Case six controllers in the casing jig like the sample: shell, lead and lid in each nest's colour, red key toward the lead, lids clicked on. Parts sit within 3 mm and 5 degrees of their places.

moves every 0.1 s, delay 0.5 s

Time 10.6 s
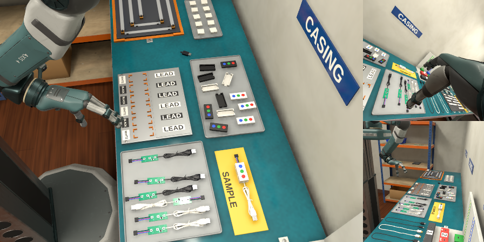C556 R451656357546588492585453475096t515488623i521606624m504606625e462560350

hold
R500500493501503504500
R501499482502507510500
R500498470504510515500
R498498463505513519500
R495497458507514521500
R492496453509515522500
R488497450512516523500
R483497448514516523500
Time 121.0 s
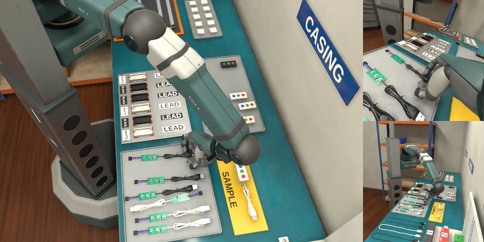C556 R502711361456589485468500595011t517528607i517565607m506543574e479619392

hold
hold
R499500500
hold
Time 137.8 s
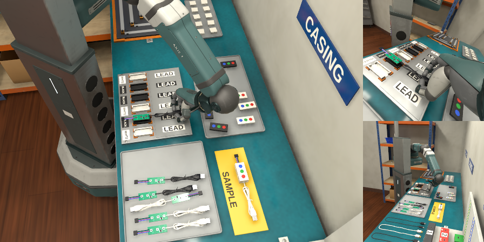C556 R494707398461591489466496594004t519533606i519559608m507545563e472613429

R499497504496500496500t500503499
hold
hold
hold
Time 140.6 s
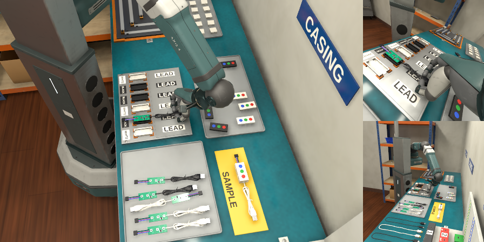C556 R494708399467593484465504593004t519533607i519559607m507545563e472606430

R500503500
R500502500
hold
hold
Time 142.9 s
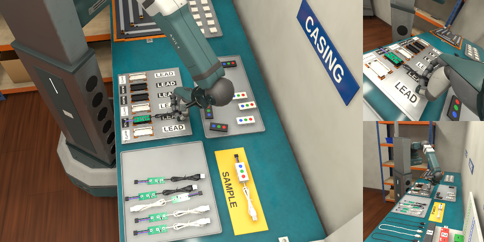C556 R494707399468593484465504593004t518533606i518559608m507545563e472605430

R500502501
R500502500
hold
R500501500
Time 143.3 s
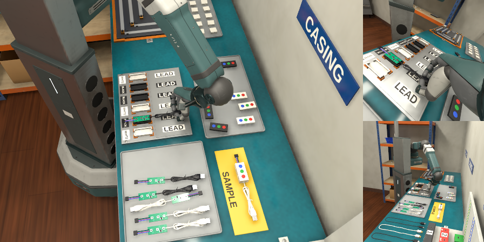C556 R494708399468593481467508594004t518533606i518559608m506545565e472603431

R500501500
hold
hold
hold
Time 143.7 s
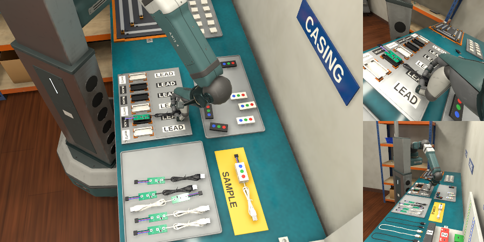C556 R494709400468593480468509594004t518533606i518559608m506545565e472603431

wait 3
R499499499
R500498498500500499500
R500499497500499499500
hold
hold
R500501500
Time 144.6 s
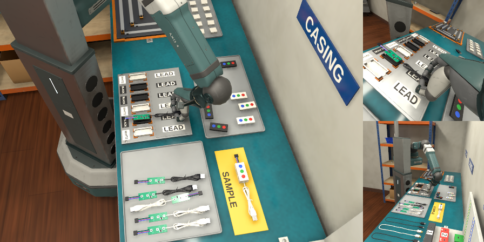C556 R494709400468593480468509594004t518533606i518559608m506545565e472604431

Rt500502499m500500501
hold
Rt499502499
R500500500
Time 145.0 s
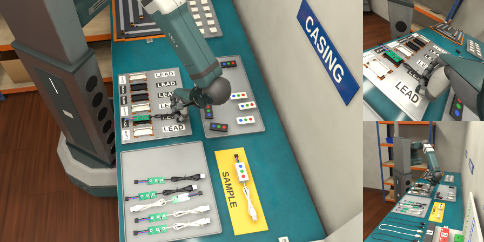C556 R494709399470593480467509594004t518533606i518559608m506545565e471603430

hold
hold
hold
hold
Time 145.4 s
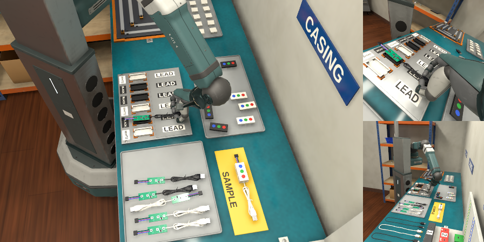C556 R494709399470593480467509594004t518533606i518559608m506545566e471604430

R500500500
hold
R500497500
R500494500
R500495500
hold
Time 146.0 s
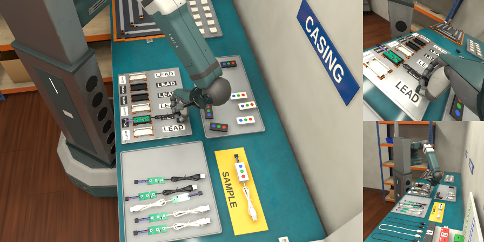C556 R494709399470593480467509594004t518533606i518559608m506545566e471604430

hold
hold
hold
hold
hold
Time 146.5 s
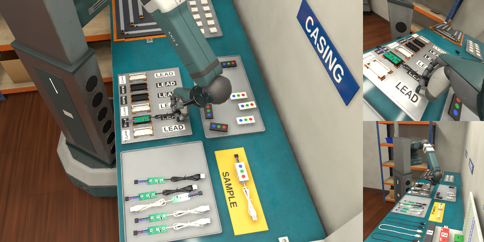C556 R494708399470593480467509594004t518533606i518559608m506545566e471602431

R500501502498501499500
R499503504496502499500
R499502503497502499500
R500501500
hold
R500501500
R500501500
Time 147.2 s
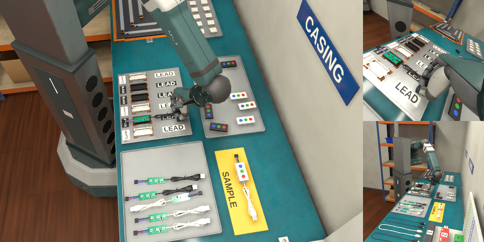C556 R494708399470593478469512594004t518533606i518559608m506545566e471601431

R500501500
hold
hold
hold
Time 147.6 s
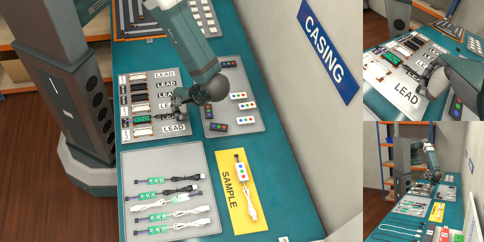C556 R494709399470593477470513594004t517533606i518559608m506545566e471601431

hold
hold
Rt500501499i500499499
Rt499500500i500499500
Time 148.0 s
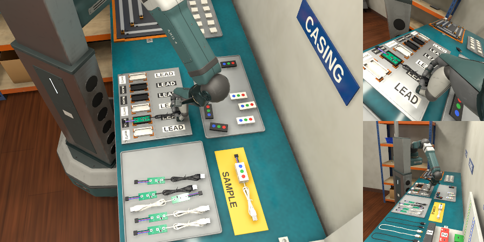C556 R494709399470593477470513594004t517533606i518559608m506545566e471601431

Rt500498500i500502500
Rt500495500i500504500
Rt500494501i499505500
Rt500497500i499505500m500499503
Rm500499505
Rm500500506
Rm500500505
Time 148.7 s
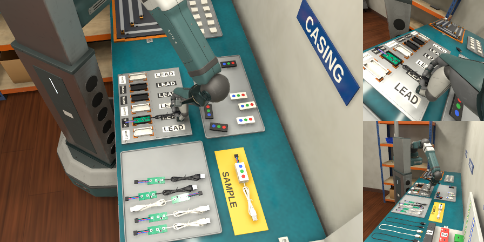C556 R494709399470593477470513594006t517532606i518560608m506545566e471601431

hold
R500499500m500500502
R500496500
R500495500m500500501
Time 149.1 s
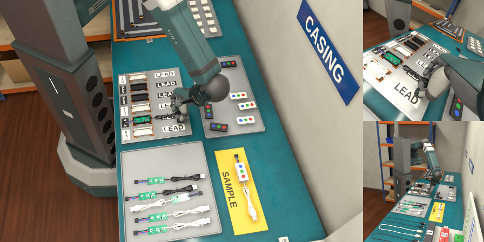C556 R494709399470593477470513594012t517528606i517566608m506544570e471601431

R500495501
R500492501
R500487500
R492481502502501502500
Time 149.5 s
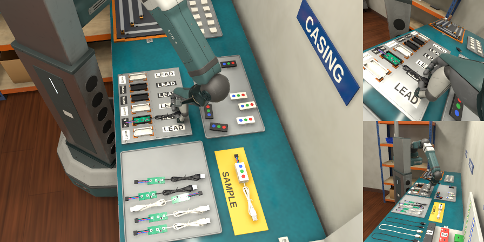C556 R494709399470593477470513594012t517528606i517566608m506544573e471600431

R478476507505504506500
R467479511507505509500
R464489513508505509500
R472497510506503506500
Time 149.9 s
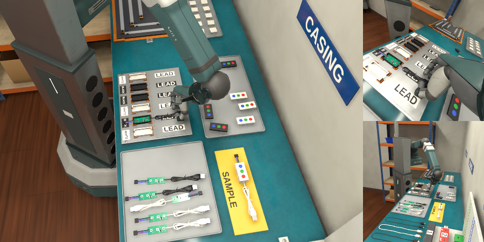C556 R494705399470593477470513594012t517528606i517566608m506544574e471597432

R487500505503502503500
hold
hold
hold
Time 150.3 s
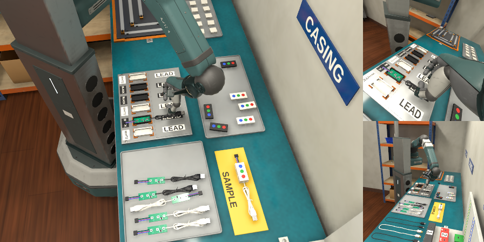C556 R483697403461591486474504596012t517528606i517566608m506544574e466591431

B499500503
B496500512
B491500524
B485500537
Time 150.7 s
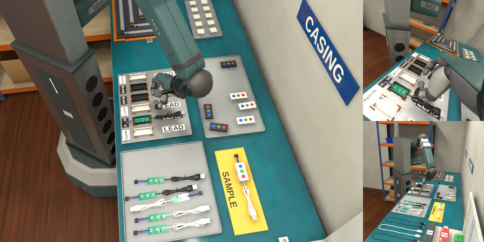C556 R478697405457590490476499597012t517528606i517566608m506544574e465591430

B481499548
R500500500 B478499558
R501500501500499500500 B475499564
B472498570
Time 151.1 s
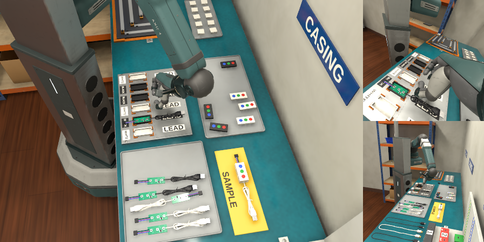C556 R479697406457590489474499597012t517528606i517566608m506544574e466591430

B471498575
R500500500500500500500 B471498575
B471498574
B472498573
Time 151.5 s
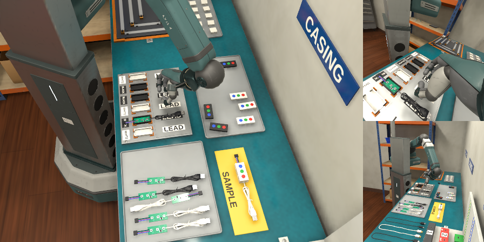C556 R485697411459590483459499591012t517528606i517566608m506544574e469591433

B474498568
B476498560
B479499551
B484499541
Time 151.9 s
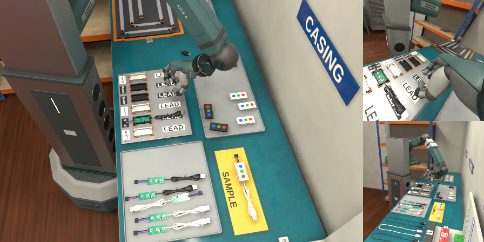C556 R492697419464590474440499580012t517528606i517566608m506544574e471591437

R500499499 B488499531
B493499519
B496499504
R500500499 B491500488
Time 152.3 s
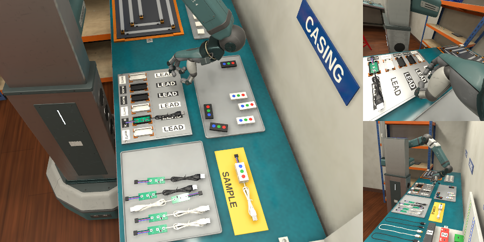C556 R497697428470590468425499566012t517528606i517566608m506544574e473591441

B478500471
B464501455
B454502441
R499500497500501500500 B448503433
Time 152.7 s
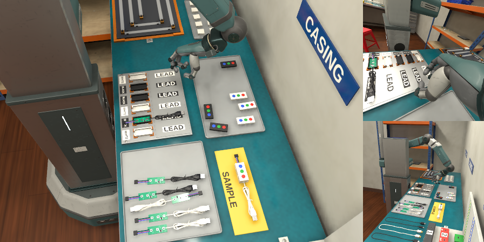C556 R498697431473590466420499560012t517528606i517566608m506544574e473591442

B447503432
R499500499 B449503435
B455502443
B465502455
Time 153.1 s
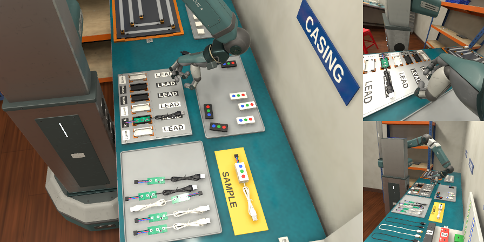C556 R499697410470590468426499567012t517528606i517566608m506544574e475591419

B478501471
R501500503
R502500504500499500500
hold
